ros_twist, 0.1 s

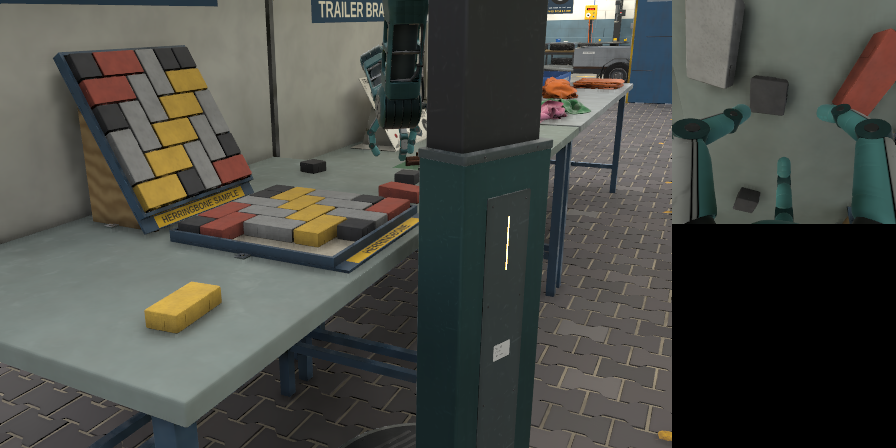R 384 -241 89, 0 0 -100, -7 100 0, 87, tips 0 -52 152, 45 26 152, -45 26 153. Base. Camera -877 902 414, 77 -57 -29, -60 -80 -2

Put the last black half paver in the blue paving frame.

twist: {linear: {x: 0.000, y: 0.000, z: 0.000}, angular: {x: 0.00, y: 0.00, z: 0.00}}
gripper: {position: 0.088}
thumb: {thumb_x: 0.000, thumb_y: 0.000, thumb_z: 0.000}
index: {index_x: 0.000, index_y: 0.000, index_z: 0.000}
middle: {middle_x: 0.000, middle_y: 0.000, middle_z: 0.000}
cmd_vel: {linear: {x: -0.005, y: 0.000}, angular: {z: 0.00}}
